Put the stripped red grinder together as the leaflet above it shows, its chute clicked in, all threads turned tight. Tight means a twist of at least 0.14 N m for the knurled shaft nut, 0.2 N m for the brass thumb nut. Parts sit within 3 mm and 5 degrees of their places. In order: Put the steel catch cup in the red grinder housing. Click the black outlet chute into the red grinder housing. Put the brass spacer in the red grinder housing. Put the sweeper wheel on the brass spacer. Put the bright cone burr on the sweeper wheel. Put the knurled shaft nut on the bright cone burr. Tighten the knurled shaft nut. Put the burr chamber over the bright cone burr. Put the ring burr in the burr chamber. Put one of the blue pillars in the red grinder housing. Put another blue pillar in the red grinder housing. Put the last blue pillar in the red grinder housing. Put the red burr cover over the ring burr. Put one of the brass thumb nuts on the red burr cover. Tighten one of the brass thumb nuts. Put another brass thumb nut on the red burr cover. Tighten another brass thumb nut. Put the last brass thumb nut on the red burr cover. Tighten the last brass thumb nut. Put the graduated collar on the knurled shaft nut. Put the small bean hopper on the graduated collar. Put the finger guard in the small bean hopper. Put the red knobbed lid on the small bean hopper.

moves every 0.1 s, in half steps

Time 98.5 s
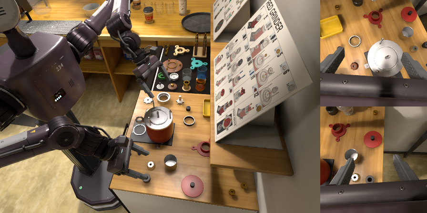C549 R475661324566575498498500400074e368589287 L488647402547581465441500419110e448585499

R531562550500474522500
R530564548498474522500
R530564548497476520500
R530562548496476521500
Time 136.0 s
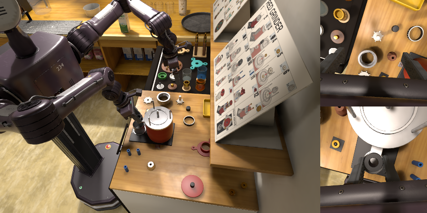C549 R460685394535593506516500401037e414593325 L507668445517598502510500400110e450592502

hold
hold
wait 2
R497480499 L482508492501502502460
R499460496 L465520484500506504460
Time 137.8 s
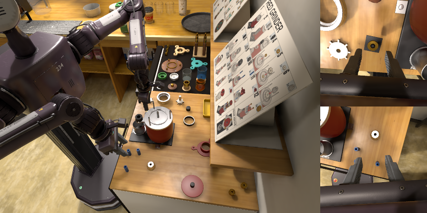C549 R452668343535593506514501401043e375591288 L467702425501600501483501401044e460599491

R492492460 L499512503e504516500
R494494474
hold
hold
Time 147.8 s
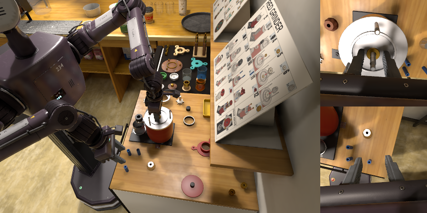C549 R451667337535593505514500401043e370593286 L482680390500600500483500401034e462583457

hold
hold
hold
L497480503
L497462503
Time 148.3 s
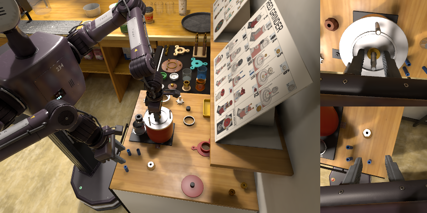C549 R451667337535593505514500401043e370593286 L482679390500600501483500401034e462583458

L498444501
L495434504500500500540
L487438520498500501540
L474454543500500500540
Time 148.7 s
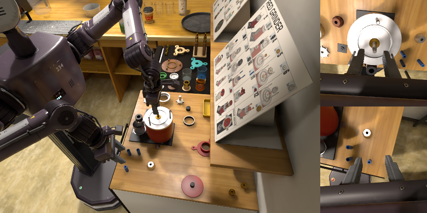C549 R451667336535593505514500401043e370593286 L481666391500600500483500401034e459577462

L460480566500502500540e482488563
L451504582500502500533
L451520591
L455530592501502502500
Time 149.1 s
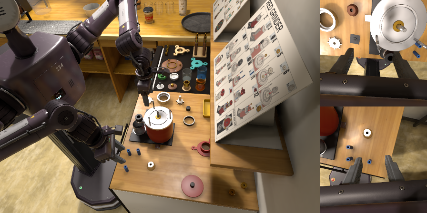C549 R451667337535593505514500401043e370593286 L472666408500600500482500402074e455578479

L464540588501504502500
L474550584500504500500
L481558581500504500500e480544568
L487564579500506500500e479546560
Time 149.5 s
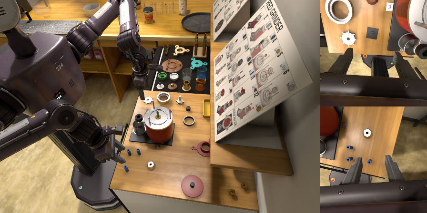C549 R451667337535593505514500401043e370593286 L466677427500600499479499402077e451587497

L490568575500506500500
L492570572502506499500
L495568567502504499500e478576552
L496562555500504500500e477578544
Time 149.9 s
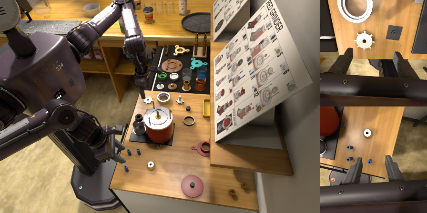C549 R451667337535593505514500401043e370593286 L465692442500600499475499403077e445602510

L497558536e486556525
L497548519e497528508
L498536505501500497500e506516498
L497522499e507510495
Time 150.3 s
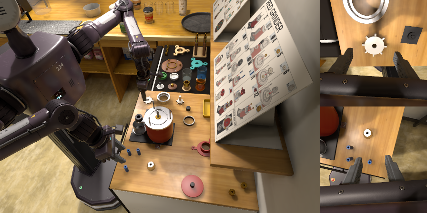C549 R451667337535593505514500401043e370593286 L465703448500600500474499403077e443611514

L497510499
hold
hold
hold
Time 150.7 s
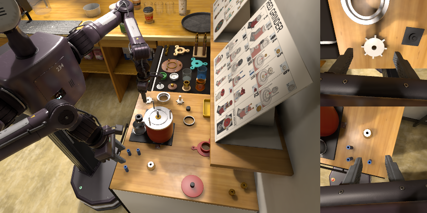C549 R451667337535593505514500401043e370593286 L465705448500600500474500403077e443611514

hold
hold
L497498497
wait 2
L497500499
hold
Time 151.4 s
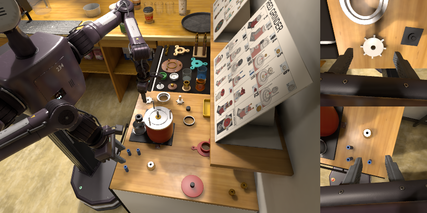C549 R451667337535593505514500401043e370593286 L465705447500600500474500403077e444611514

hold
L498512501
L498528501e513512488
L500534500e511520491
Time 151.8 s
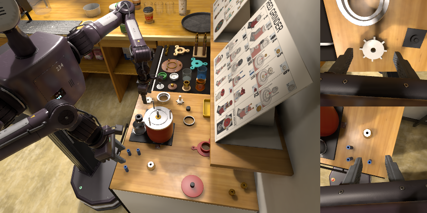C549 R451667337535593505514500401043e370593286 L465709447500600500474500403077e445612513

L500532500500500500500e511516491
L497524499e510510492
L497514499
L496506500
